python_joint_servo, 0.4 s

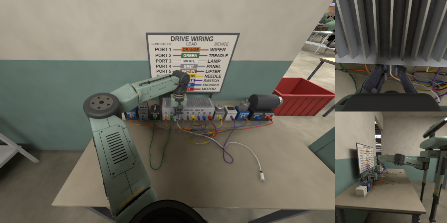R joints -39 104 92 90 -104 -89 -52, 774 -58 54, -1 1 -100, 3 -100 -1, 12. Torso joints 602. Base. Head 0 40. Camera 240 0 541, 77 0 -64, 0 -100 0
arm.servo_j([-0.685, 1.812, 1.612, 1.570, -1.813, -1.545, -0.904])
arm.gripper.move(0.012)
torso.move(0.602)
base.move(0.000, 0.000, 0.000)
head.move(0.000, 0.697)

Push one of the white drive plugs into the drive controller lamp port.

arm.servo_j([-0.686, 1.812, 1.612, 1.572, -1.813, -1.544, -0.905])
arm.gripper.move(0.028)
